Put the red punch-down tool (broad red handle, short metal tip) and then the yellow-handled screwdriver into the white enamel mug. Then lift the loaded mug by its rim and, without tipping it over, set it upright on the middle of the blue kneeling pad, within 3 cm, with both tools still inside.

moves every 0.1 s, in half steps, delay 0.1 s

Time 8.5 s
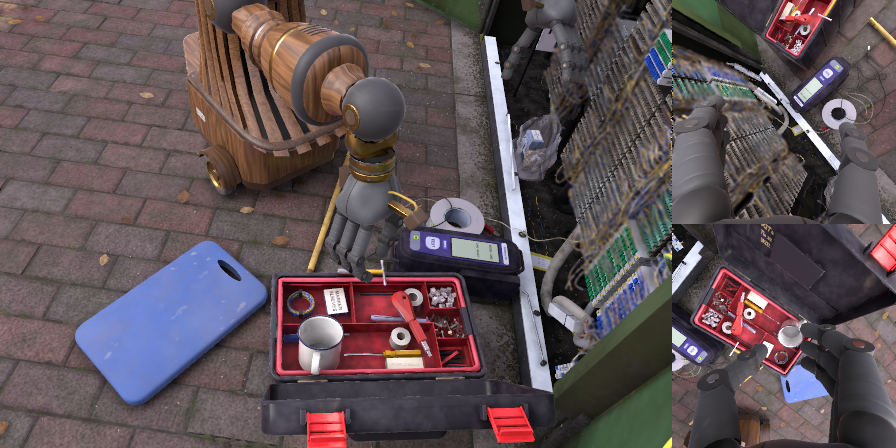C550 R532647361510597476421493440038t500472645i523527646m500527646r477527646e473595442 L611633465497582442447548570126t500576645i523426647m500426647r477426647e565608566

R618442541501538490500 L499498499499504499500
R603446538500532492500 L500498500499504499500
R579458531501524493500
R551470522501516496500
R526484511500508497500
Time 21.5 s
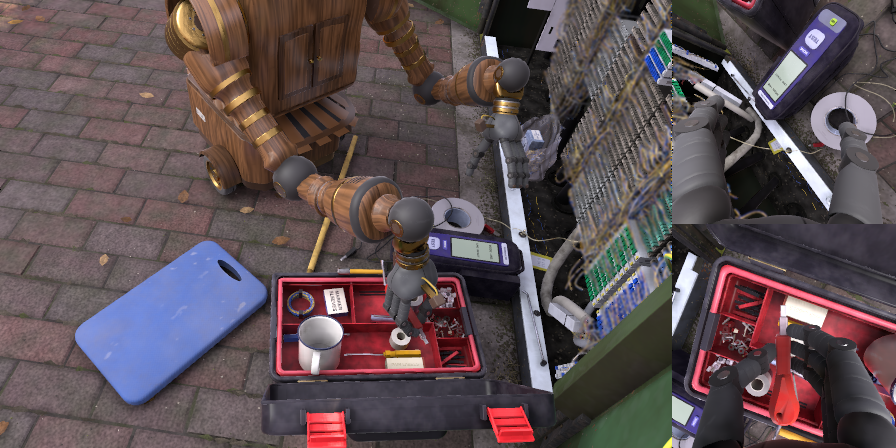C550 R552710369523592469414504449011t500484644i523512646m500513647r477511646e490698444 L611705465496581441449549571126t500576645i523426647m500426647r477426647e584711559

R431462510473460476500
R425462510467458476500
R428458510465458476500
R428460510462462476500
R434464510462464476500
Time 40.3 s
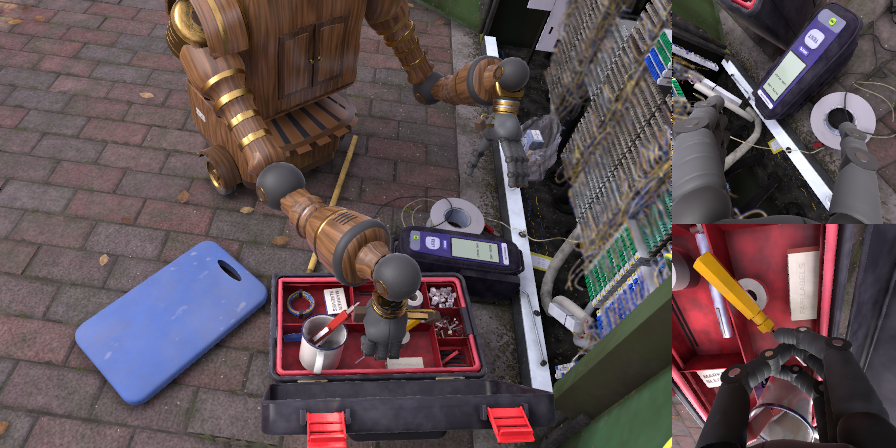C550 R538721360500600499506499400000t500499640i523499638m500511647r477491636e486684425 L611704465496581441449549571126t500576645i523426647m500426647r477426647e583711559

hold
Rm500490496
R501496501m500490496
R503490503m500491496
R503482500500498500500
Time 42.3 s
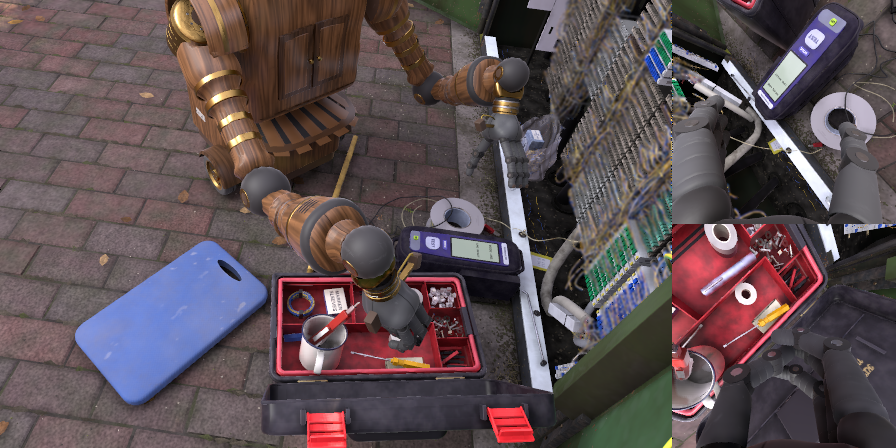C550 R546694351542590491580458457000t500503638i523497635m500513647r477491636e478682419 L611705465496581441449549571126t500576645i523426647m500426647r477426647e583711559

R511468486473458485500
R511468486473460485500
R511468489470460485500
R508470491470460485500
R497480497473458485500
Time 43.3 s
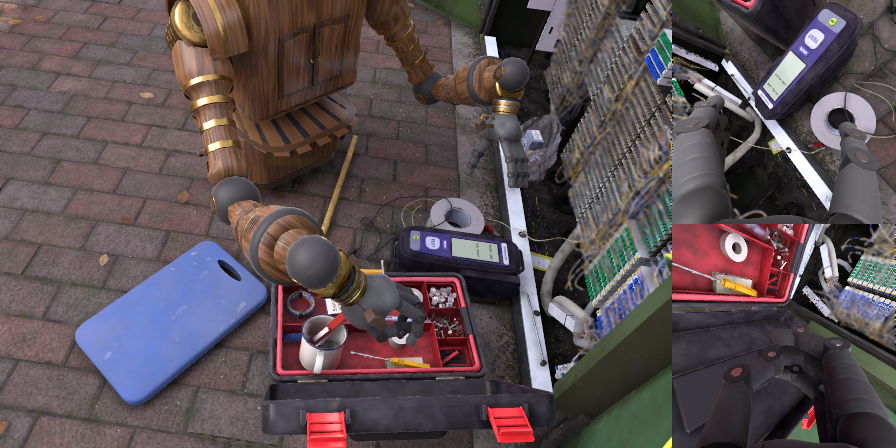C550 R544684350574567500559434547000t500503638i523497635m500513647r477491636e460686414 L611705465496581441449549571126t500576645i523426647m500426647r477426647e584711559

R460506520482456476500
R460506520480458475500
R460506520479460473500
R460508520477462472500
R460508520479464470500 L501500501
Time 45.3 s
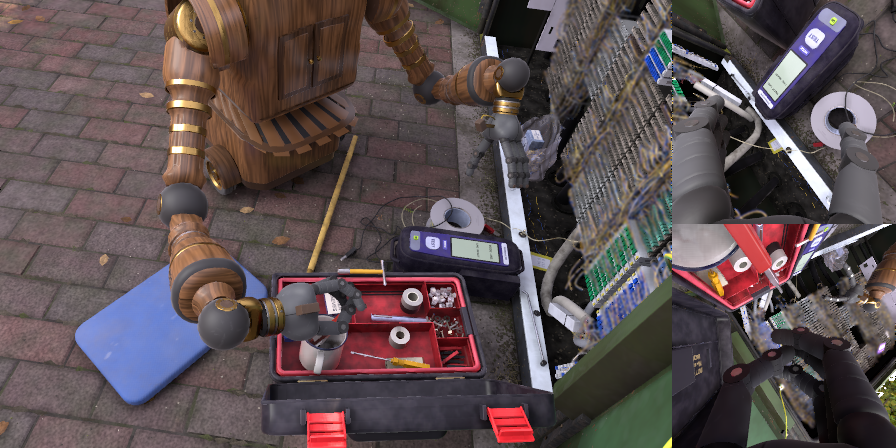C550 R524687362587531538478455587000t500503638i523497635m500513647r477491636e439691415 L611705465496581441449549571126t500576645i523426647m500426647r477426647e584711560

hold
R500498500
Rt500494503i500510509m500499500r500515509
R504502499499500504500t500479507i500516510m500503500r500524511
R510506496496500510500t500479506i500516509m500503500
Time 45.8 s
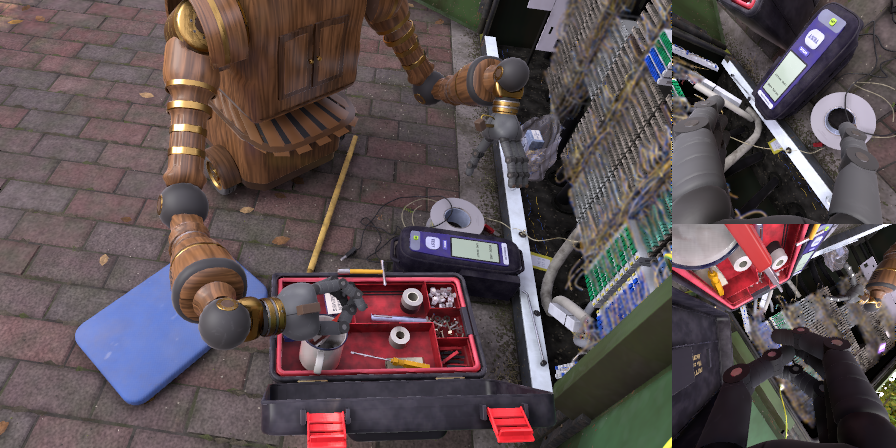C550 R524687361587531538478456587000t500501639i523501639m500513647r477497640e439691414 L610704465496581441449549571126t500576645i523426647m500426647r477426647e584711560

R520512491492500520500i500512505r500514504
R527518487489500531500t500492502
R537526483487500541500
R547532479483502548500m500500499
R551534477482504552500
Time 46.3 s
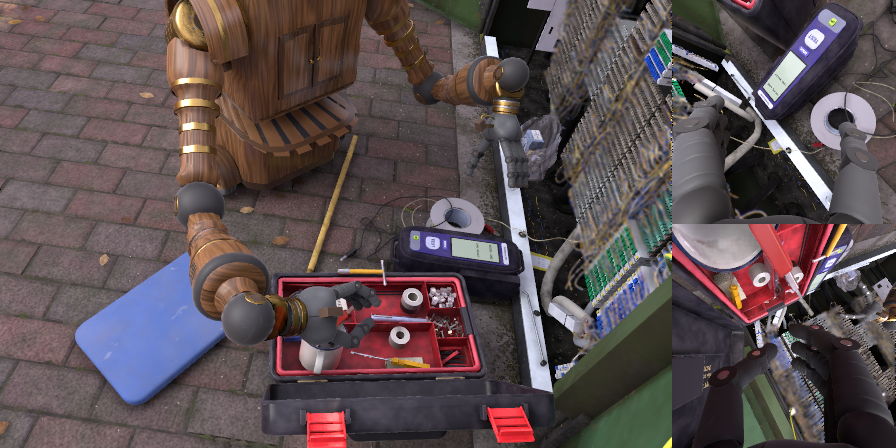C550 R531693358575557534489459591015t500483645i523515646m500516647r477515647e455685412 L610704465496581441449549571126t500576645i523426647m500426647r477426647e584711560

R551534477480504554500
R545536483478504554500
R537536489478504554500
R518540496478506554500
R503542506478508551500
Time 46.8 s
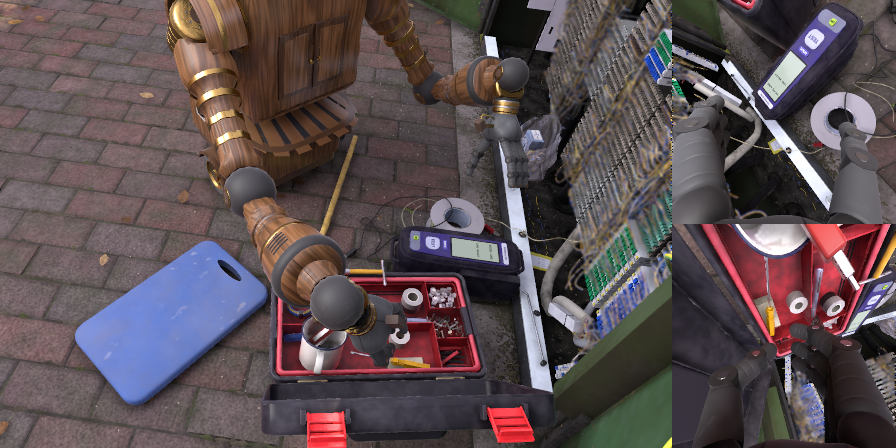C550 R542704353538591519509476597015t500483645i523516646m500516646r477516647e479673414 L610704465496581441449549571126t500576645i523426647m500426647r477426647e584711560

R487540513479508544500
R477534517480506537500
R477526514485504527500
R486516511490504516500
R493506507494502509500
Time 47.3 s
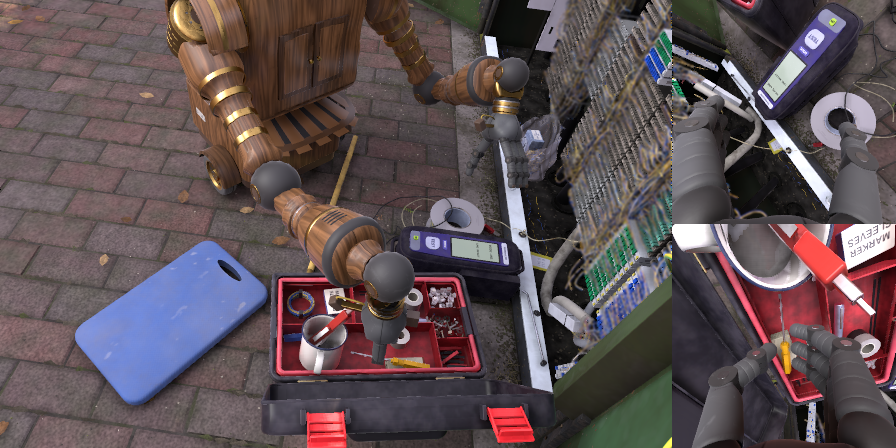C550 R537713356506600501519498598015t500483645i523516646m500516646r477516647e485680422 L610704465496581441449549571126t500576645i523426647m500426647r477426647e584711560

hold
L500498500
R499500499
hold
hold
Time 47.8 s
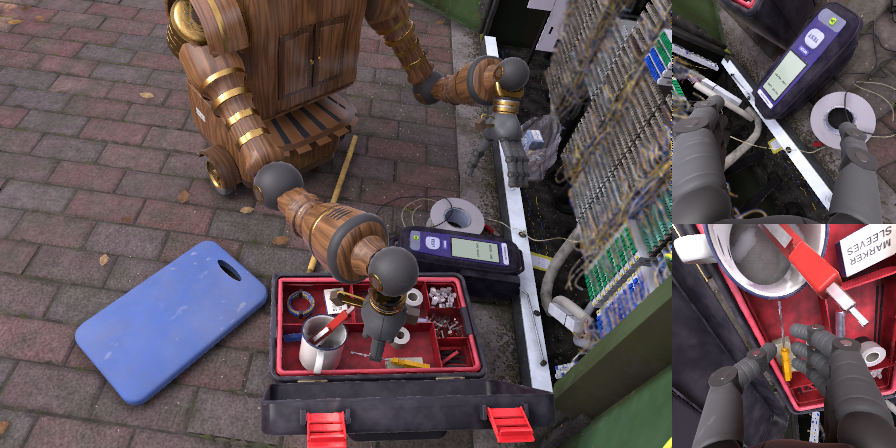C550 R537714357504600499519500598015t500483645i523516646m500516646r477516647e485681423 L611704465496581441449549571126t500576645i523426647m500426647r477426647e583711559

R497502500
R496508499
R497516500
R499522501
R499528501
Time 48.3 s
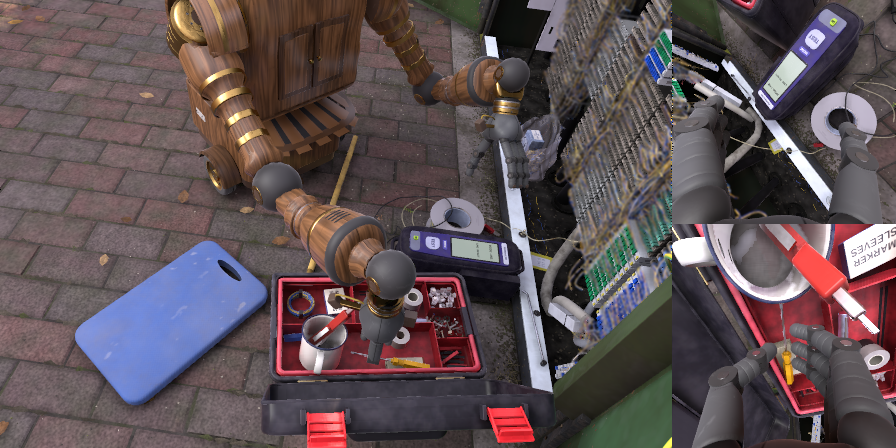C550 R536716357504600499519500598015t500483645i523516646m500516646r477516647e484682423 L611704465496581441449549571126t500576645i523426647m500426647r477426647e584711559

R499532501499498499500
R497530500
R497528500
R497520500
R500516500
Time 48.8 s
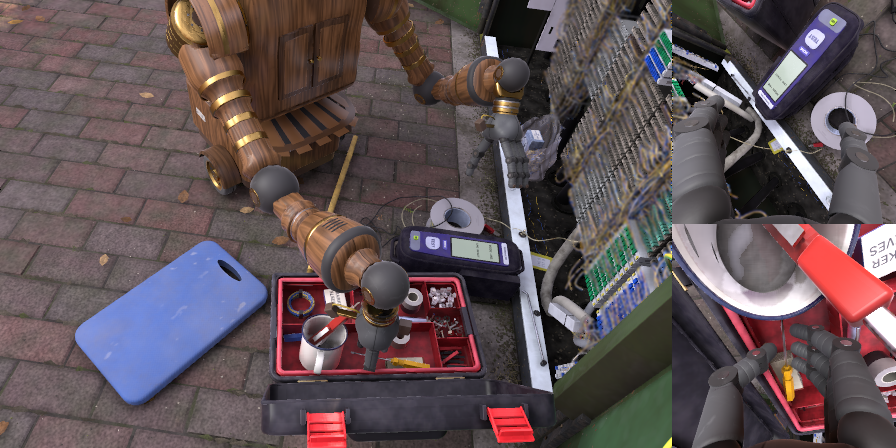C550 R535724357504600499518500598015t500483645i523516646m500516646r477516647e483686424 L611704465496581441449549571126t500576645i523426647m500426647r477426647e584711559

R500510500
R501508501
R500502500
R497500500
R500500500 L500500500
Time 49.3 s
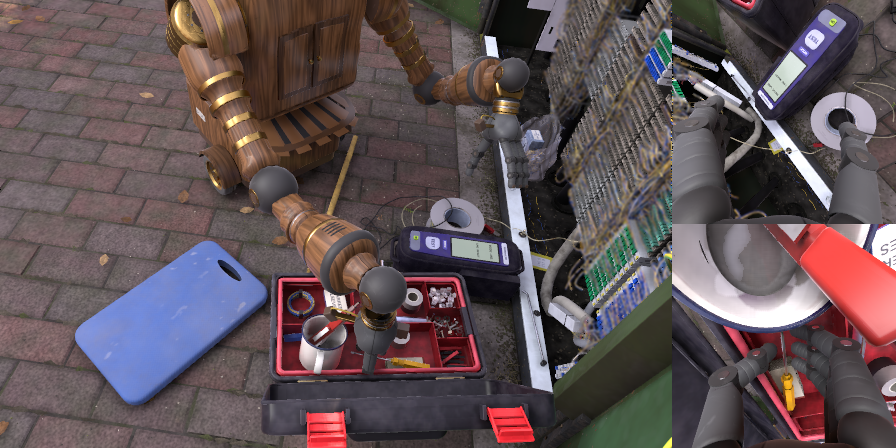C550 R535727357504600499519500598015t500483645i523516646m500516646r477516647e482686425 L610704465496581441449549571126t500576645i523426647m500426647r477426647e584711559

R503500500 L501500501
R503498500
R503498500
hold
Rt500505500i500496500m500496500r500495500
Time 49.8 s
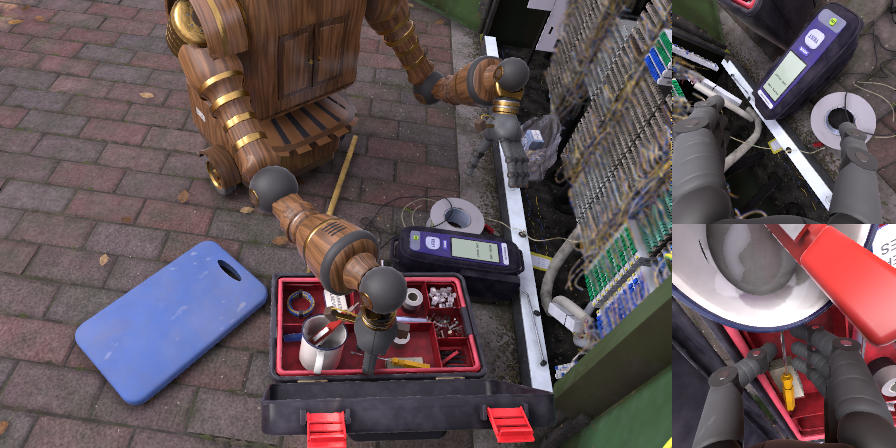C550 R536727357504600499518500598015t500483645i523516646m500516646r477516647e483686425 L611704465496581441449549571126t500576645i523426647m500426647r477426647e584711560

hold
R496498499t500505500i500495500m500496500r500495500 L499500499
Rt500505500i500495500m500495500r500495500
R499500501t500505500i500495500r500495500
Rt500505500i500495500m500495500r500495500 L500498500
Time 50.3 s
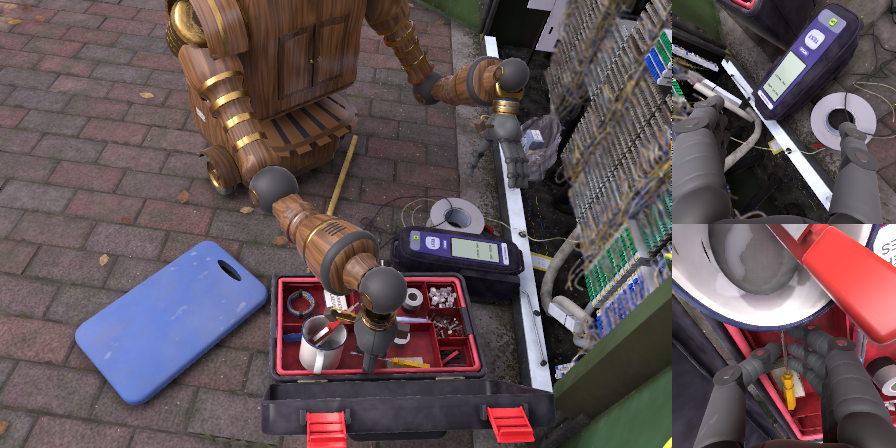C550 R535727356504600499519500598005t500488645i523510647m500511646r477510647e483686425 L611705465496581441449549571126t500576645i523426647m500426647r477426647e583711559

Rt500501500i500495500m500495500r500499500
Rt500500499i500500499m500495500 L500498500
Rt500510495i500496498m500497498r500494497
Rt500521490i500492496m500493496r500488495
Rt500529483i500486493m500488493r500484492
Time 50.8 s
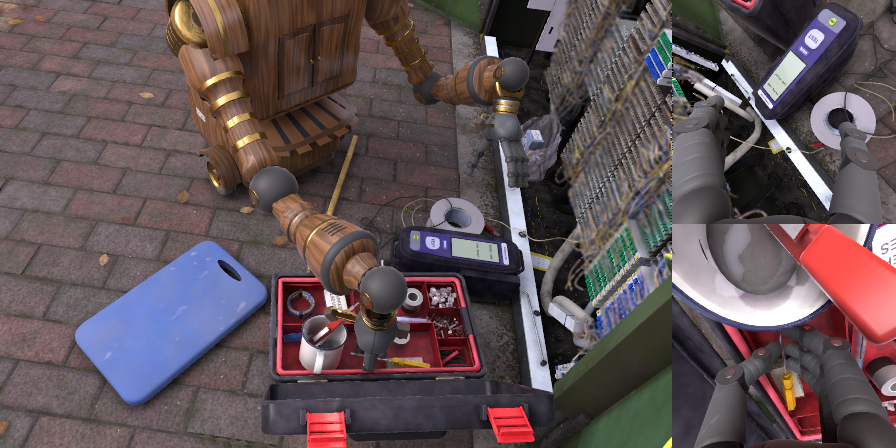C550 R535727357504600499518500598000t500490645i523507646m500507647r477508647e483686425 L611704465496581441449549571126t500576645i523426647m500426647r477426647e584711560

Rt500527484m500487493 L499500499
Ri500485493m500486493r500484492
Rt500525485
hold
L501498501
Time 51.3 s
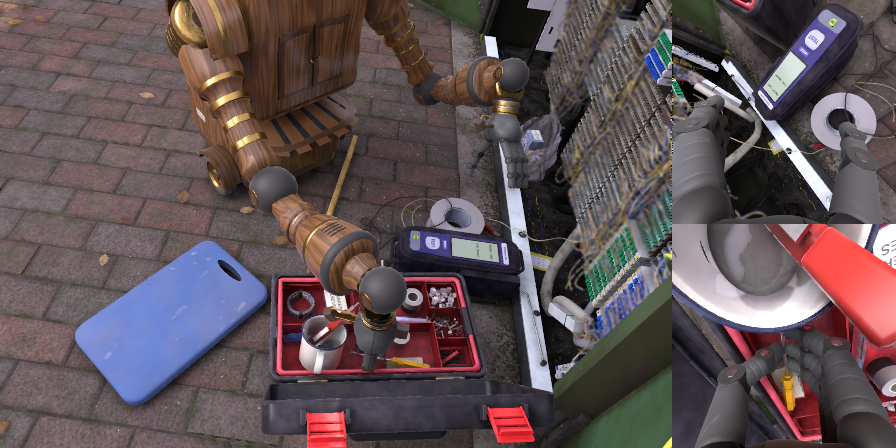C550 R535727357504600499519500598000t500492644i523507646m500507646r477508647e483686425 L610705465496581441449549571126t500576645i523426647m500426647r477426647e583711559

hold
hold
hold
R496498501
R496498501 L500500500
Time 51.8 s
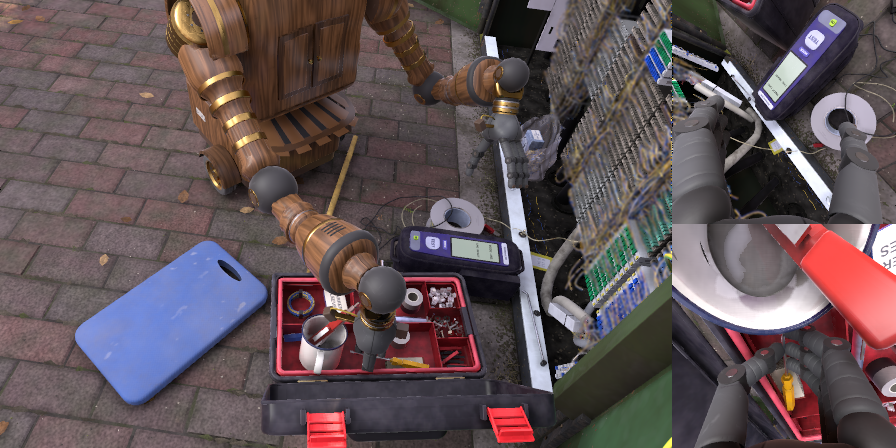C550 R535727357504600499519500598000t500492644i523507646m500507646r477508647e482686425 L610704465496581441449549571126t500576645i523426647m500426647r477426647e583711559

L501500501
hold
hold
L500500500
hold
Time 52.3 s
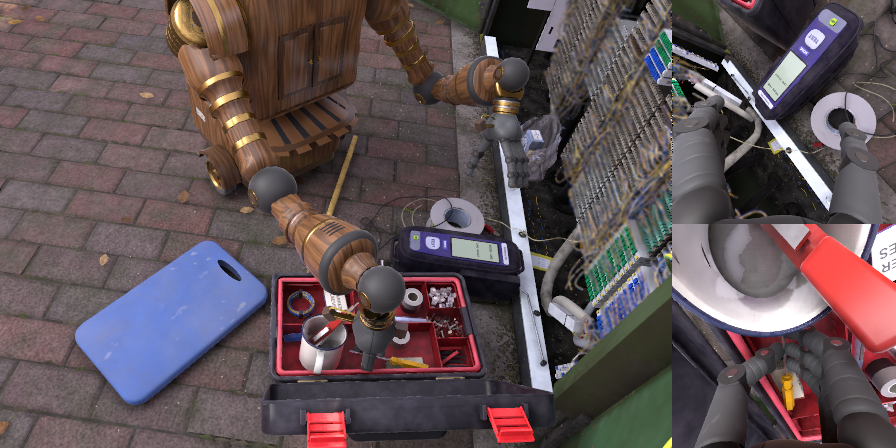C550 R535727357504600499518500598000t500492644i523507646m500507646r477507646e482686425 L611704465496581441449549571126t500576645i523426647m500426647r477426647e584711560

R500496500
R500494500499498501500
R497490500
R499486501500496500500
R501480499500494500500i500495498r500493497 L500498500
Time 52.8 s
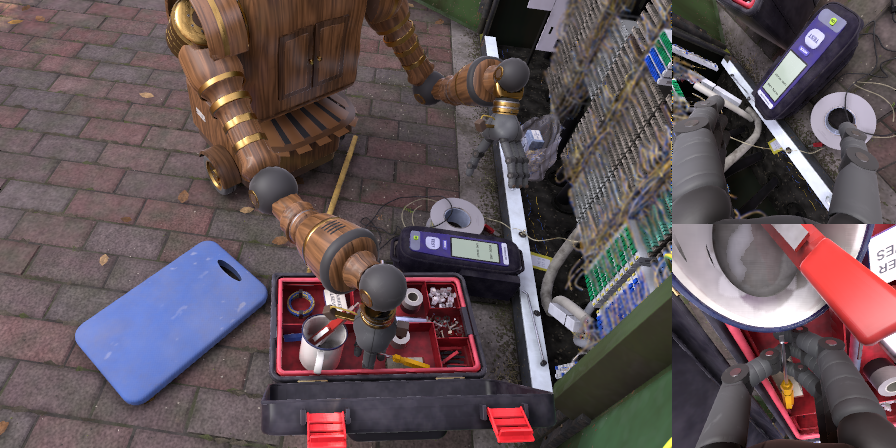C550 R535725357504600499516501599000t500501641i523494640m500510646r477494640e483686425 L611705465497581441449549571126t500576645i523426647m500426647r477426647e584711560

R504476499500494500500m500483493r500498500
R503474500500494500500
R504472501500494500500
R506472500500494500500m500480492r500499500
R506476500500494500500
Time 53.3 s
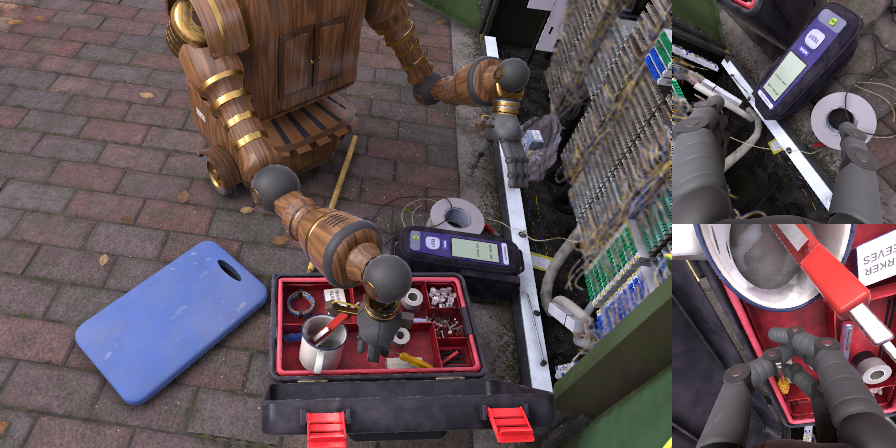C550 R536718357504600499510501599000t500502640i523493640m500512647r477493640e484683424 L611705465496581441449549571126t500576645i523426647m500426647r477426647e583711559

R504484501
R503490500500498500500
R503494500500498500500
Rt500515490
hold
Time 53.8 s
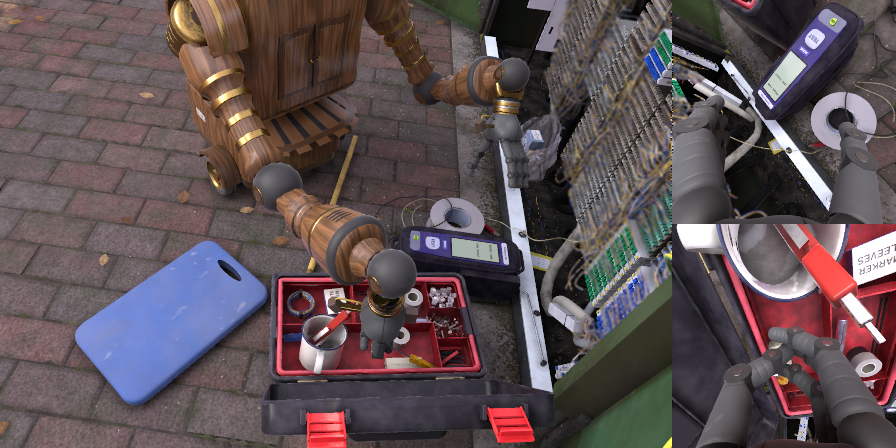C550 R537715357504600499508501600000t500503640i523493640m500513648r477492640e485682423 L611705465496581441449549571126t500576645i523426647m500426647r477426647e584711559

hold
R501500499
R503502500i500499500
R503504500r500499500
R501508501
R504510501
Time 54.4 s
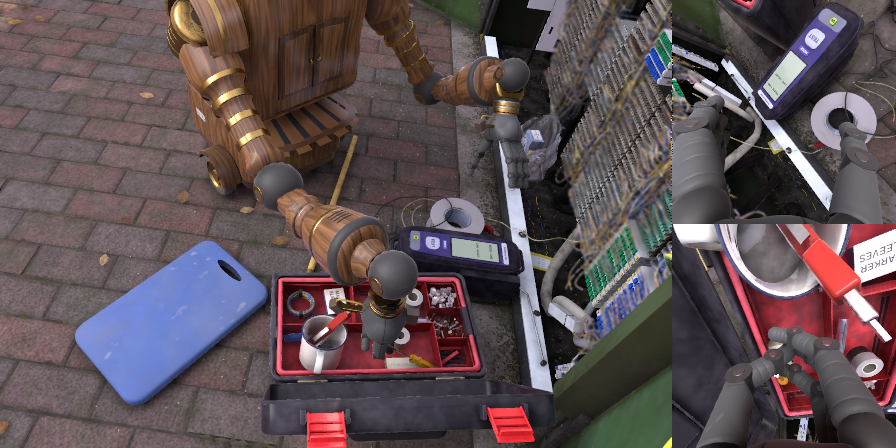C550 R537716357504600499508501600000t500504639i523493640m500513648r477492640e485682423 L610705465496581441449549571126t500576645i523426647m500426647r477426647e584711559

R506510500t500514491m500478491 L500500500
R507506499 L500500500
R506504500 L501498501
Rt500512493i500501501m500479492r500501501
Rt500510494m500480492r500502501
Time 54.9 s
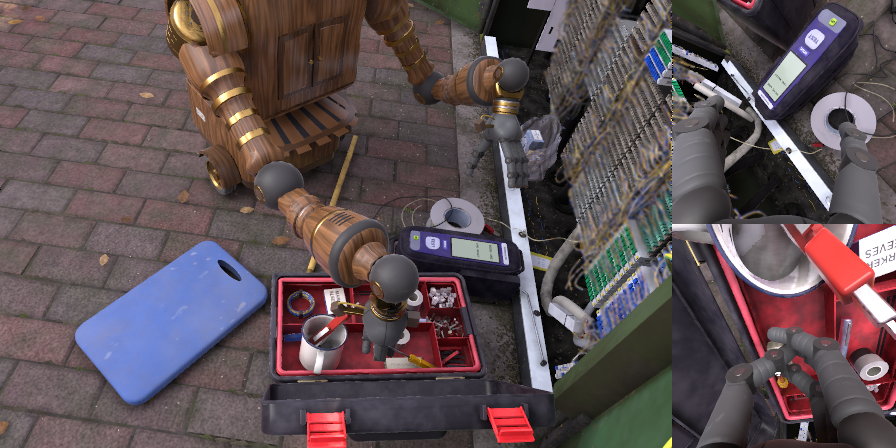C550 R538719357504600499508501600000t500505639i523492640m500513648r477491640e486682424 L611704465496581441449549571126t500576645i523426647m500426647r477426647e584711560

Rt500508495i500502502m500481493r500503502
Rt500504498i500504503m500484495r500505503
R497498500t500503499i500504503r500505503 L497500497
Rt500501500i500505503m500486496r500505503
Rt500497501i500506502m500489496r500506502
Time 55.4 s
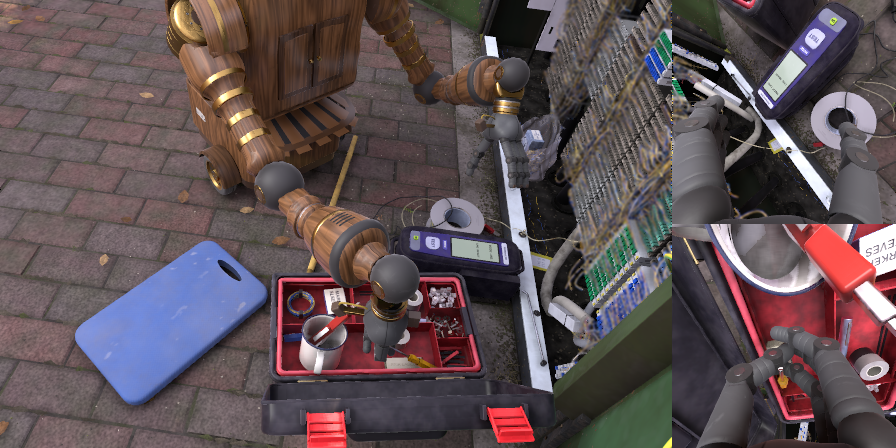C550 R538719357504600499508501600000t500502642i523496643m500512649r477496643e486682423 L610705465496581441449549571126t500576645i523426647m500426647r477426647e583711559

R501496499499498501500t500493503i500507503m500492498r500507503
R504494499496498504500t500497501i500504502m500491497r500504502
R507494499494496509500t500508496i500497499m500486495r500497499 L500498500
R507492499493494510500t500508496i500496498m500488495r500496498 L500498500
R507488499490494510500t500506497i500497498m500489495r500497498
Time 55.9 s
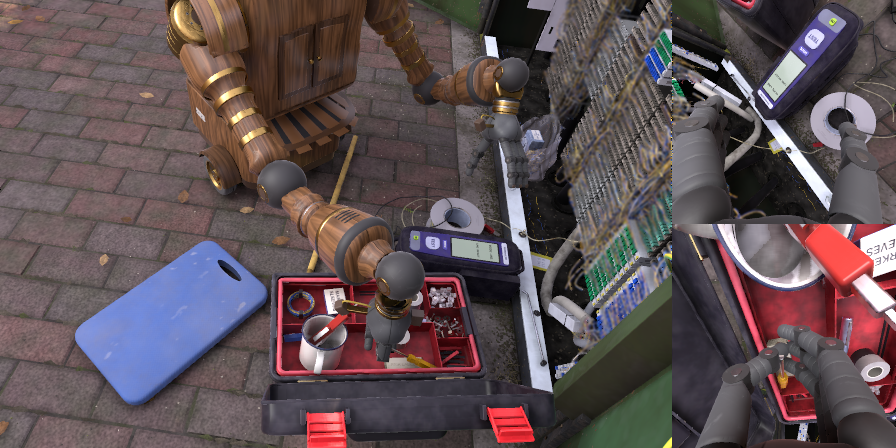C550 R540718357499600496505504600000t500498643i523501645m500510649r477501646e489680424 L611704465496581441449549571126t500576645i523426647m500426647r477426647e583711559

R510488499490492513500t500503499i500501500m500490496r500501500 L499500499
R513488499490492513500t500505497i500501500m500489495r500501500
R513490496490492513500t500507497i500499500m500488495r500499500
R514492497492490514500t500507496
R513488499492490514500t500508495i500498499m500487494r500498499
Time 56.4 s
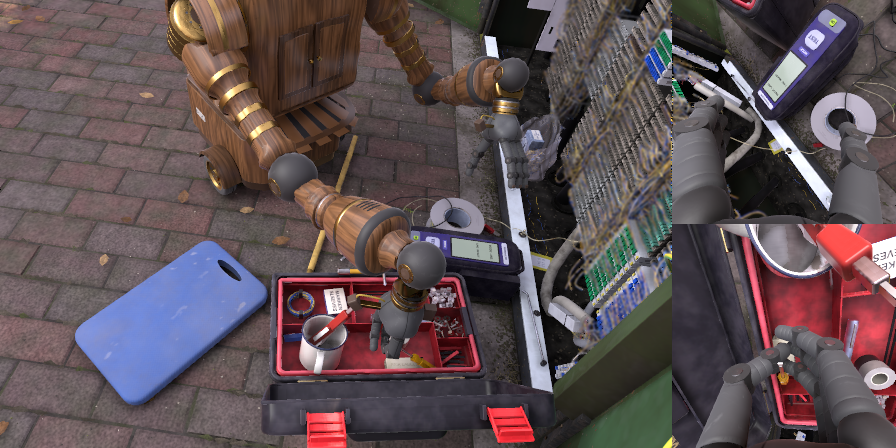C550 R542715356488598487497513599000t500499643i523499644m500510649r477499645e494676427 L610705465496581441449549571126t500576645i523426647m500426647r477426647e583711559

R514490500492490511500t500504498i500501500m500489495r500501500 L501498501
R513492499493492510500t500505498i500501500r500501500
R510492499496494510500t500508495i500499499m500486494r500499499
R506494500497496506500t500509495i500498499r500497499
R504494499497496503500t500510495i500497499m500485494
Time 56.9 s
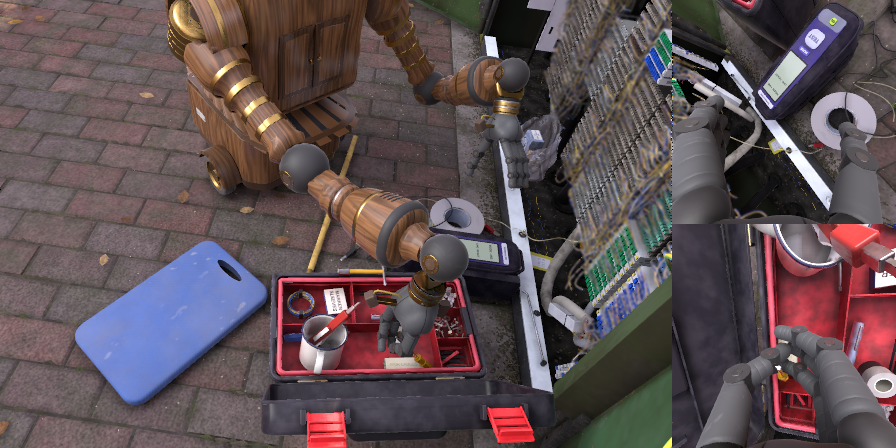C550 R545713355479596480488518598000t500500642i523498644m500510649r477498644e498671428 L610704465496581441449549571126t500576645i523426647m500426647r477426647e584711559

R504498499t500512494i500497499m500484493r500497499 L501500499
R506498500t500508496i500499500m500485494r500499500 L501500501
Rt500503498i500503501m500488495r500503501
Rt500499500i500505502m500490496r500505502
R500500500t500501500i500504502m500489496r500504502
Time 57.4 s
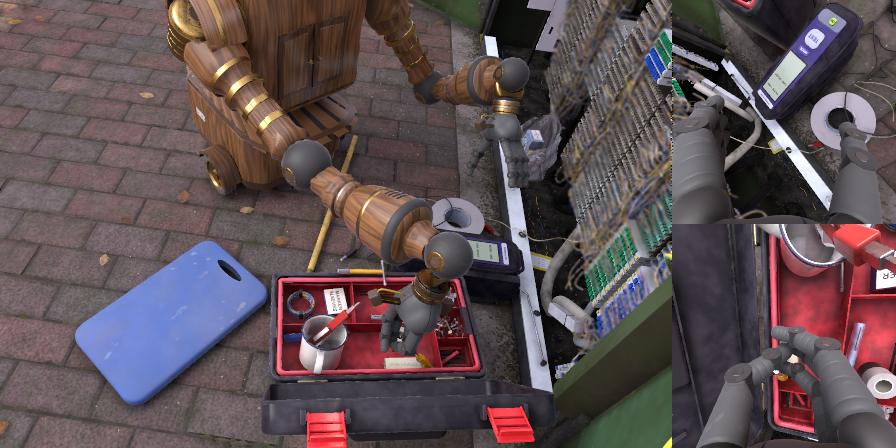C550 R546712355479595479486519597000t500500642i523497643m500511649r477497644e499670428 L611704465496581441449549571126t500576645i523426647m500426647r477426647e584711560

Rt500508496i500499500m500486494r500499500
R499498501t500511494i500496498m500485493r500496498
R497498500t500507496i500498499m500487495r500498499 L500498497
Rt500504498i500501500m500488495r500501500 L500500497
Rt500505497i500501500r500501500 L499500499
